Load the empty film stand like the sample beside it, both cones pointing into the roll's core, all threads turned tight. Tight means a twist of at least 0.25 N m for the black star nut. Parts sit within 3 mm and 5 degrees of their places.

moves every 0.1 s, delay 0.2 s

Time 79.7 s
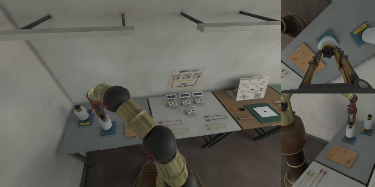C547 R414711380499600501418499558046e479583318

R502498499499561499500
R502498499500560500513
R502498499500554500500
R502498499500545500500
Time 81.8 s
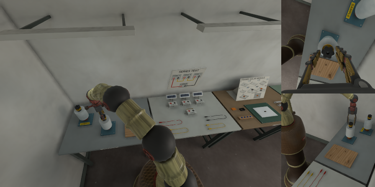C547 R414711380500600500444500583060e478583319

R501498500500439500500
R501498500499439500500
R502498499499439500500
R502498499500439500500
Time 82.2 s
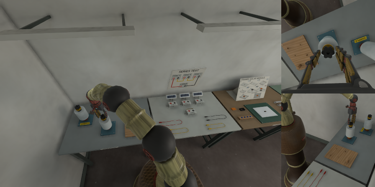C547 R414711380500600500400500508060e478583319

R501497499500438501500
R501498499500438500500
R502498500500439500500
R501498499500439500500
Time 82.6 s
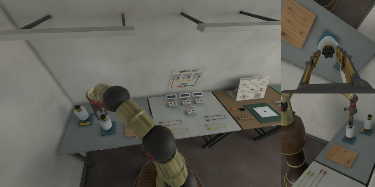C547 R414711379500600500431500427060e478583319

R501498499499439500500
R501498499499439500500
R502498500500439501500
R502498500500438501500
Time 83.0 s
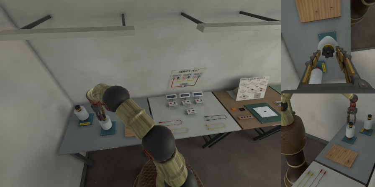C547 R414711380500600500514500401060e478583319

R502497499500438500500
R501498499500439500500
R501498499500440500494
R502498499499448500500
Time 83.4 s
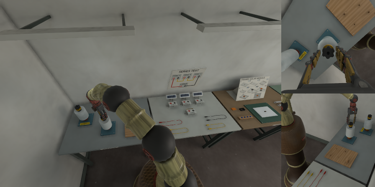C547 R414711380500600500586500449060e478583319

R501497499499459501477
R501498499500477501500
hold
R502498499500499500500
